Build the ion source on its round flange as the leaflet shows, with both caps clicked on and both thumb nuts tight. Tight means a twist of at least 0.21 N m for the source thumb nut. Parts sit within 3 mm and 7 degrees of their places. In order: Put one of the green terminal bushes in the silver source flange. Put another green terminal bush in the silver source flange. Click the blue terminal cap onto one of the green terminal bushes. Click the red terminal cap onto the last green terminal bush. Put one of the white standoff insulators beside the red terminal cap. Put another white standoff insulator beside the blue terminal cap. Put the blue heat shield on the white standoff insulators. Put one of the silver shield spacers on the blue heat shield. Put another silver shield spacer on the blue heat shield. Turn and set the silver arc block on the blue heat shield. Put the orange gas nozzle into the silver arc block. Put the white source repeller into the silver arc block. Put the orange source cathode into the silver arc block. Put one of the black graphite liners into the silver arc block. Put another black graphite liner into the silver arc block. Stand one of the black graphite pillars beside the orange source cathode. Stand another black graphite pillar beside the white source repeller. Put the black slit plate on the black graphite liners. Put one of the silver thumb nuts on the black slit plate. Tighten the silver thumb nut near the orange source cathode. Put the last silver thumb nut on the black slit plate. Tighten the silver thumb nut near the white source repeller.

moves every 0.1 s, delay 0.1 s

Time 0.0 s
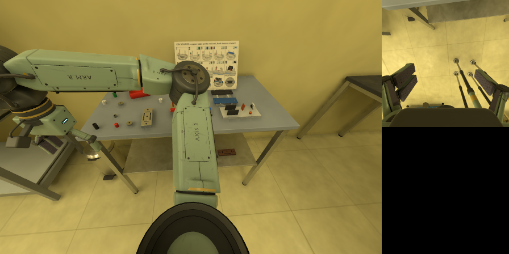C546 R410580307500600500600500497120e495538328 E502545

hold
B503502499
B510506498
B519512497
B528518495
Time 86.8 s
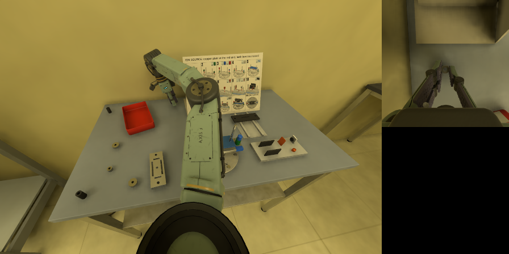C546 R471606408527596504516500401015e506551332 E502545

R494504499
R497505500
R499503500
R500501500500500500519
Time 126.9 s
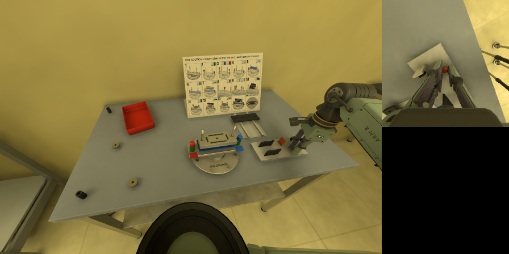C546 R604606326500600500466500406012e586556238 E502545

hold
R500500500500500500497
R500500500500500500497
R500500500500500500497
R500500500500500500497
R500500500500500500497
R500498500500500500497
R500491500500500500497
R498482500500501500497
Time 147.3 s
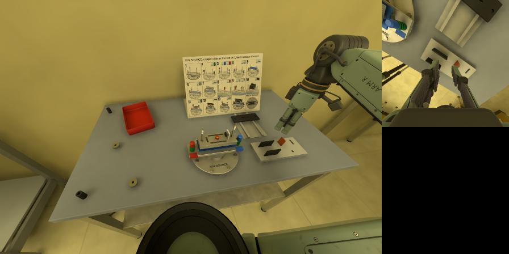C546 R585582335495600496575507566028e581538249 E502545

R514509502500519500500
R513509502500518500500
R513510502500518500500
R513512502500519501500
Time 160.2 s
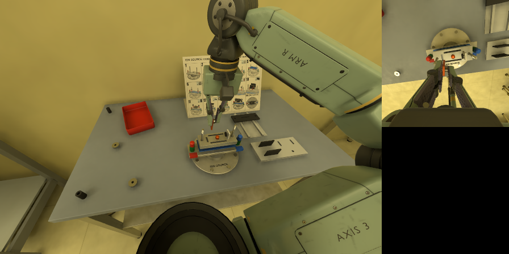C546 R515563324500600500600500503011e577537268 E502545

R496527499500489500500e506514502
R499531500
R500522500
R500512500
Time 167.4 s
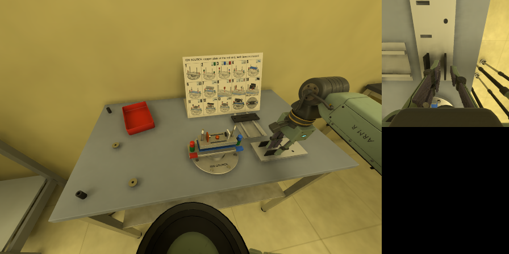C546 R579601322500600500517500401022e584550232 E502545

R500505500
hold
hold
R500500500500500500478
hold
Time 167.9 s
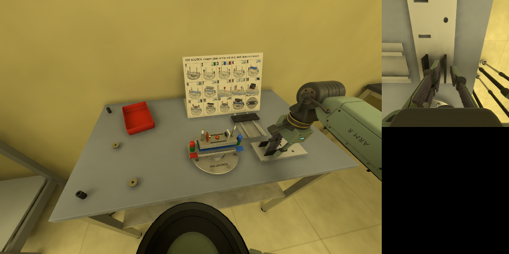C546 R580602322500600500517500401022e584551232 E502545

hold
hold
hold
hold
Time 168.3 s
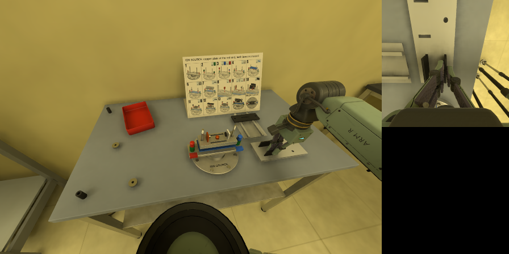C546 R580602322500600500517500401004e584551232 E502545

hold
hold
hold
hold
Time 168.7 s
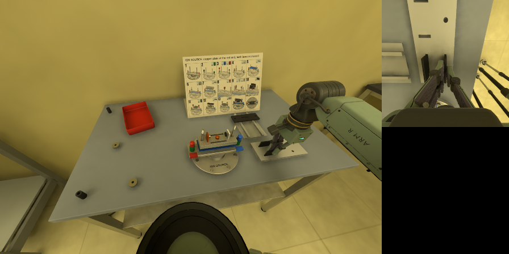C546 R580602322500600500517500401004e584551232 E502545

R500491500
R498481500
R489470500
R479463500
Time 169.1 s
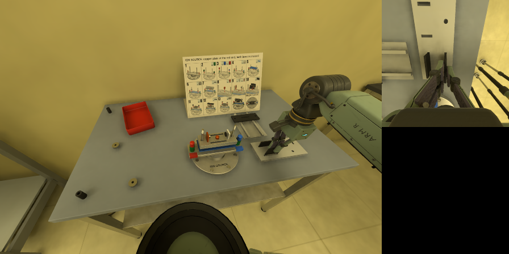C546 R579597322500600500517500401004e584549232 E502545

R470461500
R465464500
R463465500
R462465500e497489515
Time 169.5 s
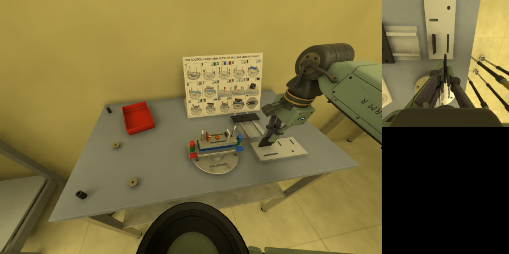C546 R565580322500600500517500401004e581540234 E502545

R462466500e500497520
R462467501e500497523
R462468500e499496527
R461470500e499498530
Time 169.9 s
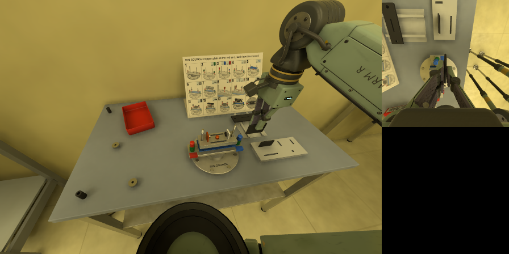C546 R549565322500600501517500401004e580536242 E502545

R457484500e498499530
R454502500e498500526
R458521500e498498516
R467533500e500502509
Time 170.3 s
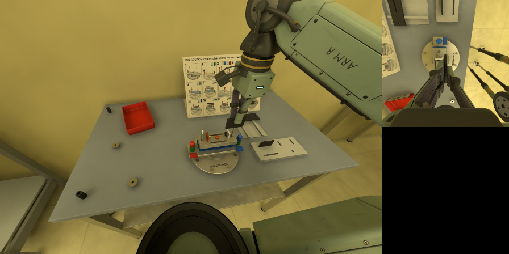C546 R530561322501600500517500401004e579535254 E502545

R480537500e503508505
R493532501
R499522500
R500512500
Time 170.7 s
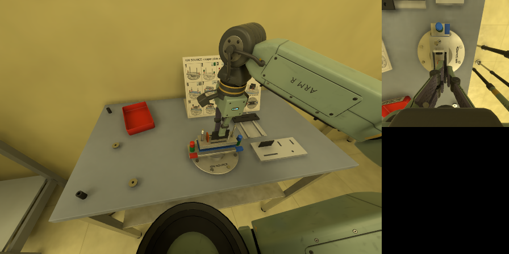C546 R522576322500600500517500401004e580538257 E502545

hold
R500501500
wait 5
R500501500
R500502500500500499500
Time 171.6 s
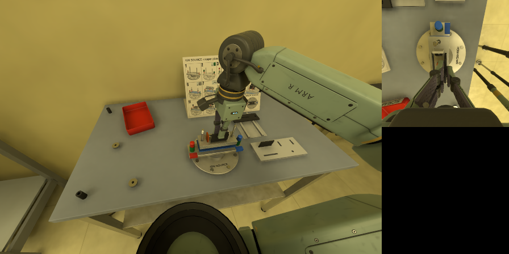C546 R522578322500600500517500401004e581540256 E502545

R500504500
R500505500
hold
R500501500
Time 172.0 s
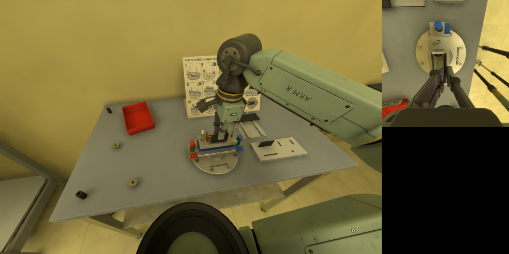C546 R522579322501600500517500401004e581540256 E502545

hold
hold
R500504500
R500507500
R500506500
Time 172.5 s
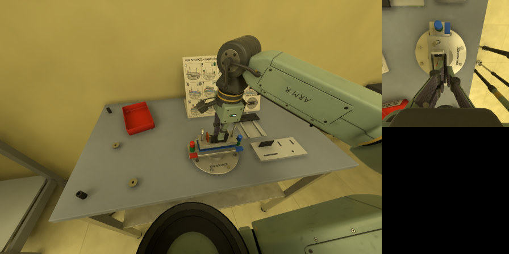C546 R522580322501600500517500401004e581540256 E502545

R500503500
hold
hold
hold
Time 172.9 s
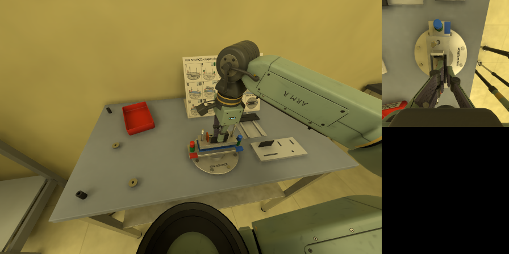C546 R522582322501600500517500401004e581541256 E502545

R500500500500500500510
R500500500500500500509
hold
hold
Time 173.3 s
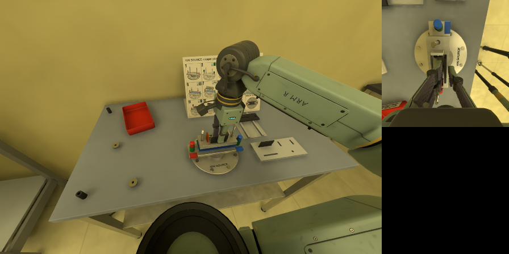C546 R522582322501600500517500401015e581541256 E502545

hold
hold
R500492500
R502482500500500500507
R508469501
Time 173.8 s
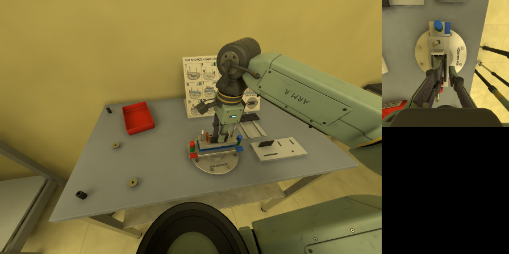C546 R523580322501600500517500401015e581541256 E502545

R516462504
R529470506
R541485509e502503490
R548498510e502501483
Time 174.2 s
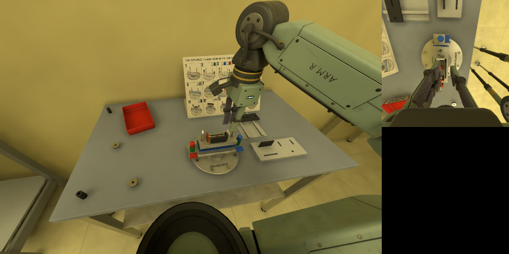C546 R532566324500600500517500401022e580538255 E502545

R549506510e501499481
R548515510e504507486
R544522509e507516492
R543528509500500500500e505511490
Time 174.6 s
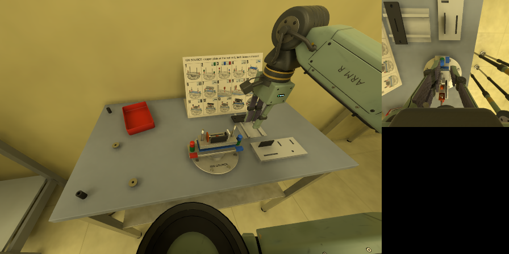C546 R553570328500600500517500401022e581539249 E502545

R541529508e502505489
R539530508e503509493
R537532508
R530532506
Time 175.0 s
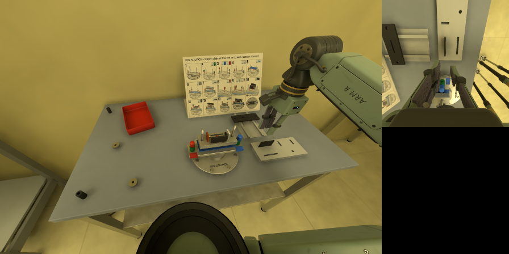C546 R570583332499600499517500401022e583544245 E502545

R519528504
R510520502
R503510501
hold
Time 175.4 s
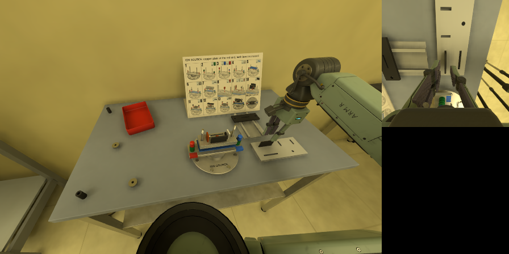C546 R578593333500600500517500401022e585550245 E502545

hold
hold
hold
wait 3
R500506500
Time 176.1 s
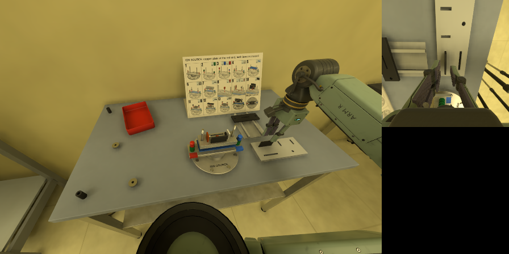C546 R578593333500600500517500401022e585551245 E502545

R500512500
R500516500500501500500
R500517500
R500515500
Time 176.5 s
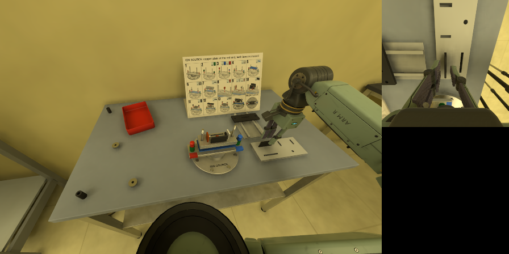C546 R578599333500600500516500401022e586553244 E502545

R500511500
hold
R500501500
R500500500500500500478
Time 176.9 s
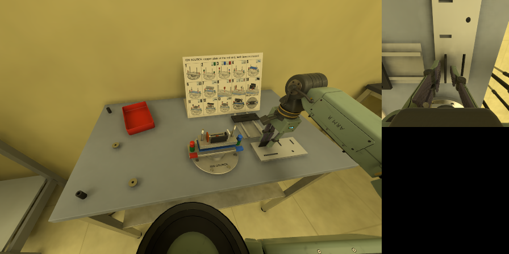C546 R578602333500600500516500401022e586555244 E502545

hold
hold
hold
hold
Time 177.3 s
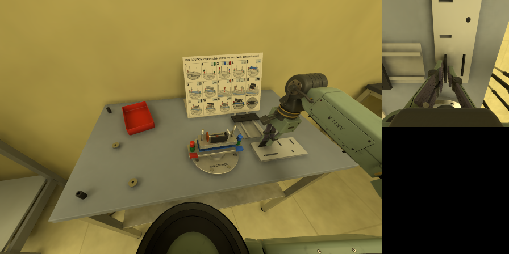C546 R578602333500600500516500401005e586555244 E502545

hold
hold
hold
hold
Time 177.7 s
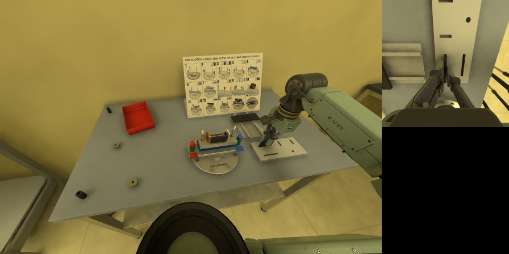C546 R578602333500600500516500401004e586555244 E502545

hold
R500491500
R498480500
R490467500
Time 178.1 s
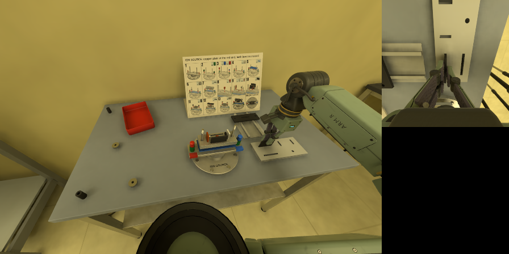C546 R578600333500600500516500401004e586554244 E502545

R481458499
R473454499
R469457498
R468458498
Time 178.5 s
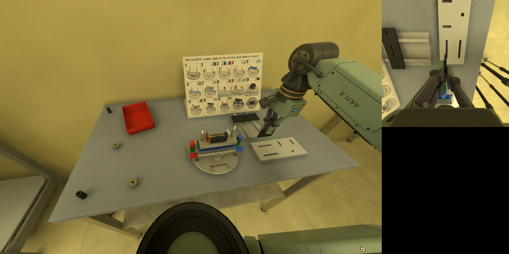C546 R568582333501600500516500401004e584545246 E502545

R467458498
R466459499e493486518
R465462499e496495522
R460475498e496497521
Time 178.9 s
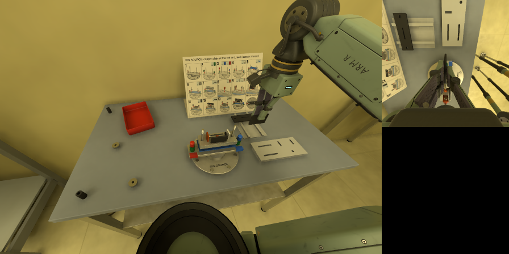C546 R554564332501600500516500401004e580536251 E502545

R453488497e495495520
R448497497
R450505498e495497521
R458521498e500508519
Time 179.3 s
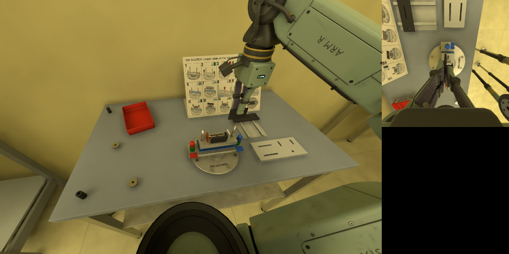C546 R533559331501600500516500401004e578534260 E502545

R468535499e503513513
R482539499e505514505
R492535500
R498524500
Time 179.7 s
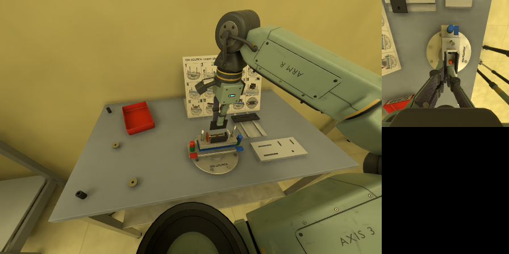C546 R521573330501600500516500401004e578537266 E502545

R500512500
hold
hold
hold
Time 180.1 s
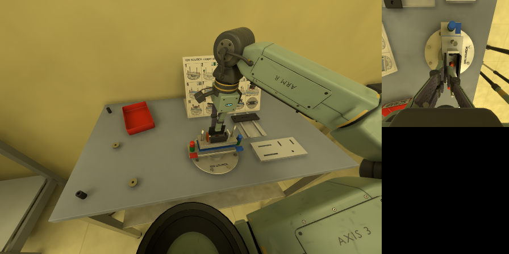C546 R521577330500600500516500401004e579541265 E502545

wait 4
R500501500500499500500
R500502500501499500500
R500504500
R500505500
hold
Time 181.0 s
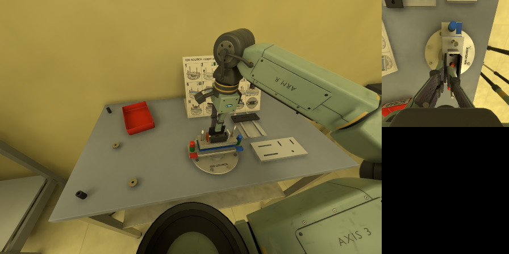C546 R521578330500600501517501401004e580541265 E502545

R500501500
hold
hold
R500504500
R500507500
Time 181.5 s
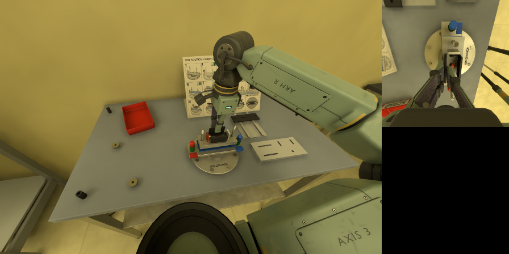C546 R521579330500600501517501401004e580542265 E502545

R500506500
R500504500
hold
hold
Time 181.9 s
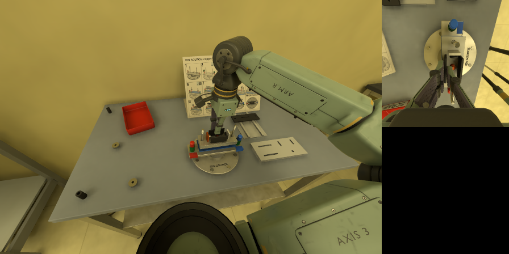C546 R521582330500600501517501401004e580543265 E502545

hold
R500500500500500500510
R500500500500500500509
hold
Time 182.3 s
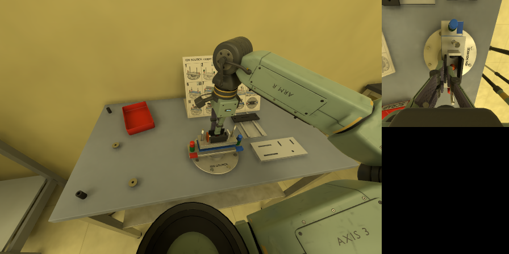C546 R521582330500600501517501401007e580543265 E502545

hold
hold
hold
R500495500
R500489500
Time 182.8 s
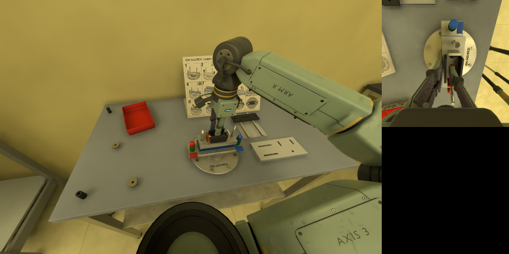C546 R521582330500600501517501401015e580543265 E502545

R500481500
R500475500499500500500
R500474500
R500478500
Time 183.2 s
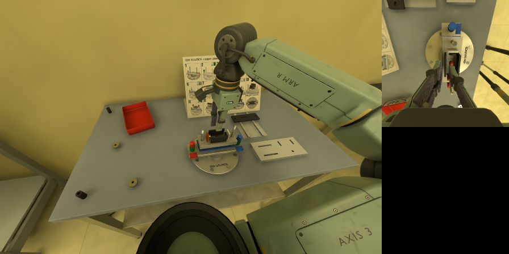C546 R521574330500600500517500401015e579540266 E502545

R500485500
R500491500
hold
hold
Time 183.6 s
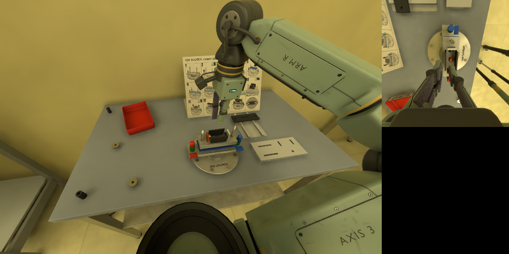C546 R521567330500600500517500401015e577536266 E502545

R500500500
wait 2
B500504500
B501511500
B502519499
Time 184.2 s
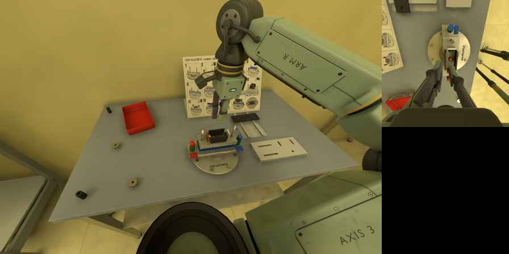C546 R521567330500600500517500401015e577536266 E502545

B504526499
B505532498
B505535498
B505537499
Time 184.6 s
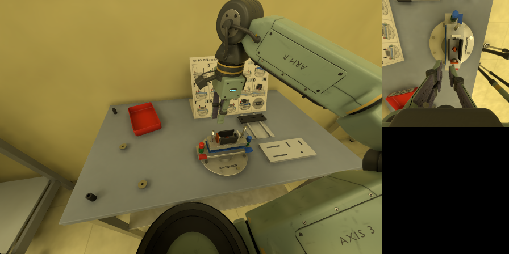C546 R521567330500600500517500401015e577536266 E502545

B505538499
B505537498
B505535498
B504530499
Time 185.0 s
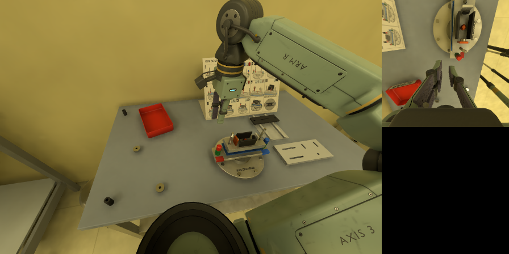C546 R521567330500600500517500401015e577536266 E502545

B503523499
B502516499
B501509500
hold
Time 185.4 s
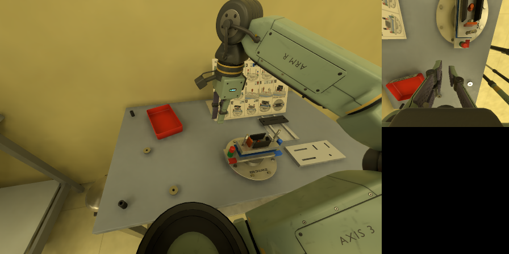C546 R521567330500600500517500401015e577536266 E502545

hold
hold
hold
hold
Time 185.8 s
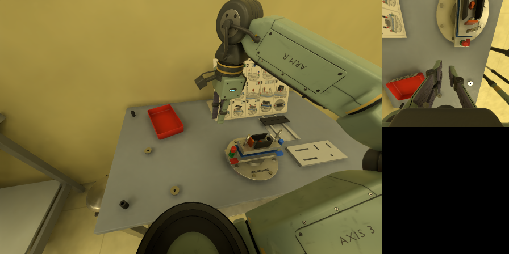C546 R521567330500600500517500401015e577536266 E502545

R498492501
R493486504500500500520
R478490512
R462499521
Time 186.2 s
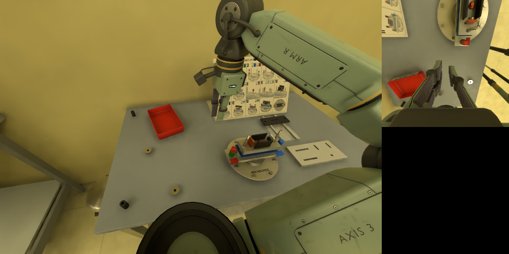C546 R520563331500600500517500401015e576534268 E502545

R456507525
R455512525
R455514524e477505545
R455514525e476509545
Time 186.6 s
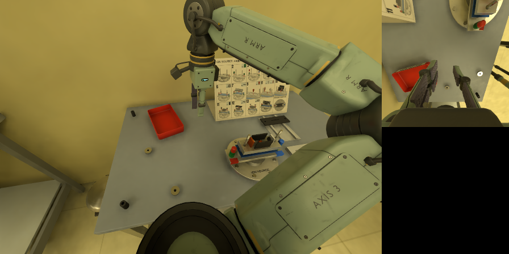C546 R502565341500600499517499401035e567529283 E502545

R456514525
R456513524
R456513524e469509537
R455515526e466517541
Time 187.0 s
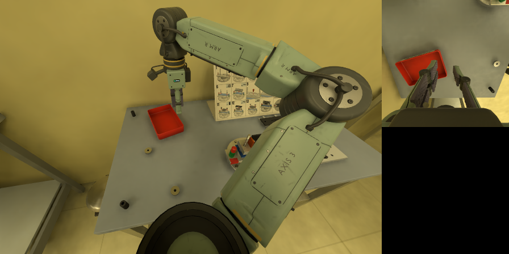C546 R483571351501600499517499401035e554531301 E502545

R456515525e464514535
R455514525
R455514525
R455515525
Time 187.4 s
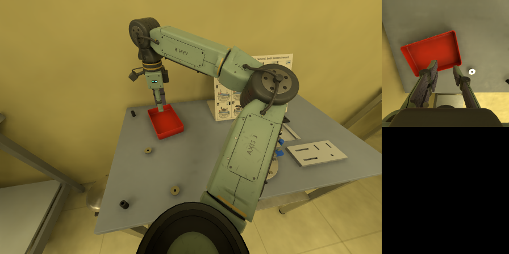C546 R463577362501600499517499401035e538536317 E502545

R456515525
R456514525
R456514525
R455515525501499501500
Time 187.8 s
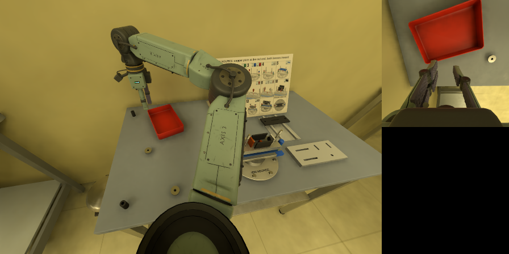C546 R444583373501600499517499401035e518539326 E502545

R456516525
R458517524
R466520519501500500500
R476522514e470509501
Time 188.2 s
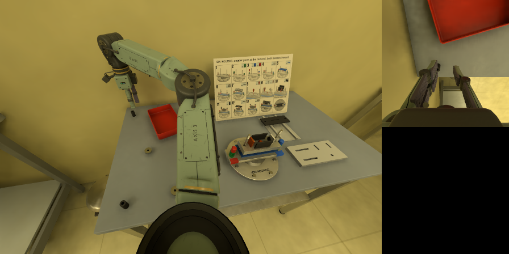C546 R424590383500600499518499402035e496545331 E502545

R488517508
R497509503
R500504501
hold
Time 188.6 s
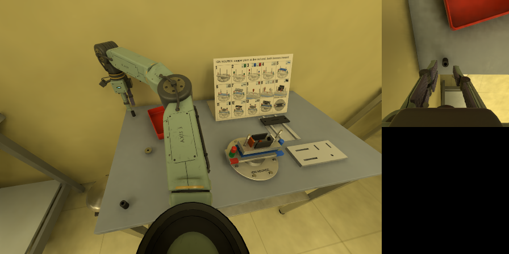C546 R418597387500600500518500402035e487548331 E502545

hold
hold
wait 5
R501500501
hold
